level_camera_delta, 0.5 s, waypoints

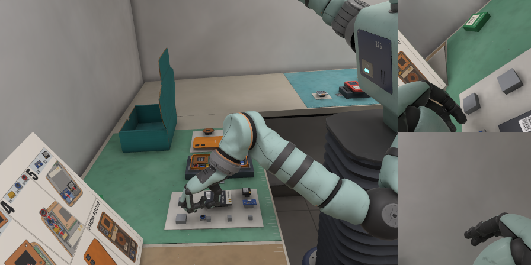R 82 32 890, -43 52 -74, -90 -17 40, 81, tips 13 -10 103, 18 89 104, 3 90 105. L -30 455 568, 0 100 0, 95 0 30, 10, tips 14 -23 91, 15 -55 91, 5 -36 62. Camera 480, -3 42 90, 100 8 0

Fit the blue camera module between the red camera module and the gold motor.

R500500500500500500500 L500503500500502500501t500500500i500500500m500500500
